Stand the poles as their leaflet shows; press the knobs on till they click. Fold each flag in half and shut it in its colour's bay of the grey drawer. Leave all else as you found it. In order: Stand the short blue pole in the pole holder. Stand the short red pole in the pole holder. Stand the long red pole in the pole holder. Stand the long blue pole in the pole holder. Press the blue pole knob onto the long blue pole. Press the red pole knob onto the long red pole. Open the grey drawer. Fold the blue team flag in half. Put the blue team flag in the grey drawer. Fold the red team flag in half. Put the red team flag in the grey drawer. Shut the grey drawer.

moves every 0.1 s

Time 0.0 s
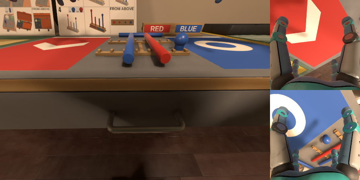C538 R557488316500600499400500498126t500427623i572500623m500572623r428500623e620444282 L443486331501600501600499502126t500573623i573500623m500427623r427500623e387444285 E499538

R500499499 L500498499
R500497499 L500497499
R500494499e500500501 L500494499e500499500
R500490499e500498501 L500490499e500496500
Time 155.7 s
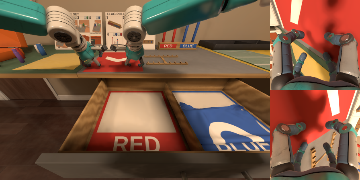C536 R501538369500570571571449550058t500466623i537500623m500538623r466500623e561479298 L447536369499569573570552451059t500534623i538500623m500462623r464500623e392480289 E500536

R500502475t500494501r495500500e510496502 L500501475e489499493
R500502476 L499501476t500506501r497500501
R500502477t500492501r493500501 L499501478t500507501
R500502480t500492501 L499501481r497500501
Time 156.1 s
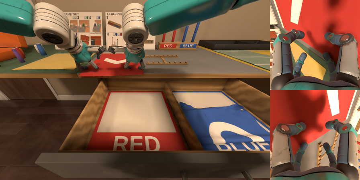C536 R501538360500570572571449549058t500466622i537500623m500538623r465500622e565478299 L447536361499569573570552451060t500535623i538500623m500462623r463500623e388479286 E500536

R500502487t500491501r493500501 L500501488t500507501
Rt500491501r492500501 Lt500507501r497500500
Rt500491501 Lt500507501
Rt500490501r492500501 Lt500508501r497500500
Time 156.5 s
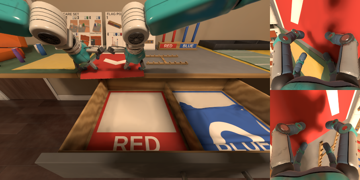C536 R501538359500570572571449549059t500465622i537500623m500538623r465500623e566478299 L447536359499569573570552451060t500536623i538500623m500462623r463500623e387480285 E500536

Rr491500501
Rt500489501
Rt500489502r491500501
Rr490500501 Lt500509500
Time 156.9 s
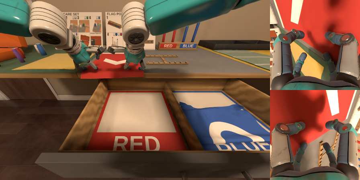C536 R501538359500570572571449549060t500464623i537500623m500538623r464500623e566478299 L447536359499569573570552451061t500536623i538500623m500462623r462500623e387480286 E500536

Rt500489502
Rt500488501 Lt500509501
Rt500488501r490500501
hold
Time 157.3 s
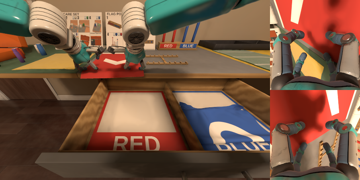C536 R501538359500570572571449549060t500464623i537500623m500538623r463500623e566478299 L447536359499569573570552451062t500537623i538500623m500462623r462500623e387480286 E500536

Rt500488501
R499503495t500487501r490500501
R499502493 L500502497
R500499491r490500501 L500498496
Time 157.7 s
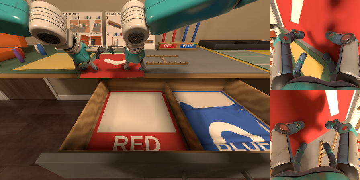C536 R501537358500570572571449549063t500461623i537500623m500538623r461500624e566478299 L447536359499569573570552451062t500538623i538500623m500462623r461500623e386479285 E500536

R500491489 L500491492
R500487486t500491500r494500500 L500486487t500508501r501500500
R500489480t500509499i492500499m500492499r512500498e505491501 L499488479t500500501
R500496473t500525495i476500493m500476493r531500492 L500495472t500494500
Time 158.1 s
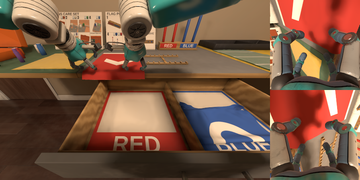C536 R501534351500570571570450550064t500457623i535500623m500535623r460500623e568475299 L447532352499569572570552451069t500544624i538500623m500462623r461500623e384477284 E500536

R500500471t500500499i501500500m500501500r501500499 L500499469t500493499e491499493
R500506473501500500500t500500501r497500500 L500505471501500500500r501500500e492503493
R500516478502500500500t500494502r489500503 L500516476503500500500e495512494
R500524485505500500500r496500501 L500525484506500500500t500499500
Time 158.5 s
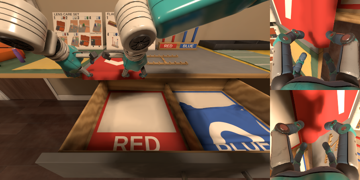C536 R501539341500569573570448549061t500462623i536500623m500536623r463500623e569477299 L447537341499567574570554452063t500538623i538500623m500462623r462500623e381480281 E500536

R500525496508500500500 L500527495510500500500
R500521505510500500500e496525495 L500522504512500500500
R499512514509500500500e498522495 L500513513511500500500
R500504516506500500500t500506500i496500500m500495500r505500500 L500504516507500500500t500495500i495500500m500505500r505500500
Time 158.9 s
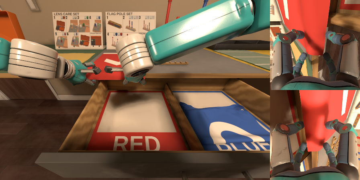C536 R501547344500559581570442542061t500462623i537500623m500537623r462500623e567487297 L447545345499555584570560461062t500538623i538500623m500462623r462500623e382490279 E500536

R500499509503500500500 L501499509503500500500
R500498501t500506500i496500500r505500500 L500496502t500494500i495500500r505500500
R500497498t500506500i496500500m500495500r505500500 L500496498t500494500i494500500m500505500r506500500
R501496498t500506500i496500500m500496500r505500500 L500496498t500494500i494500500m500505500r505500500
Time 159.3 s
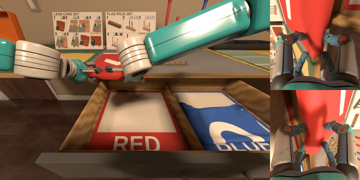C536 R500546345500558582570442541050t500469623i533500623m500532623r468500623e567488297 L447545346499553585570561462051t500532623i533500623m500467623r467500623e382491280 E500536

R501496498t500506500i496500500m500496500r505500500 L500497498t500494500i494500500m500505500r505500500
R500497498t500506500i496500500m500496500r505500500 L500497498t500494500i494500500m500505500r506500500
R500497498t500506500i496500500m500496500r505500500 L500496498t500494500i494500500m500505500r505500500
R500496497t500506500i496500500m500496500r505500500 L500496498t500494500i494500500m500505500r506500500
